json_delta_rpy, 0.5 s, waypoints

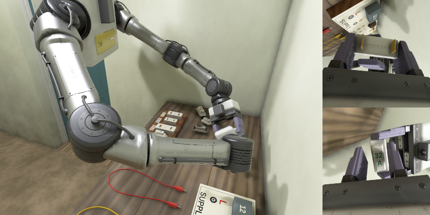R 562 -268 170, 7 89 -45, -48 42 77, 36. L 577 -239 175, 19 -78 -60, 73 -29 61, 65. Base. Camera 422 -806 570, -12 87 -48, 99 13 -1

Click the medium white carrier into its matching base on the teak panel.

{"right": {"position": {"x": 0.1, "y": 0.1, "z": 0.0}, "rotation": {"roll": -0.1, "pitch": 0.0, "yaw": -0.1}, "grip": 0.01}, "left": {"position": {"x": -0.1, "y": -0.2, "z": 0.1}, "grip": 0.59}, "base": {"forward": 0.0, "left": 0.1, "turn_left": 0.0}}
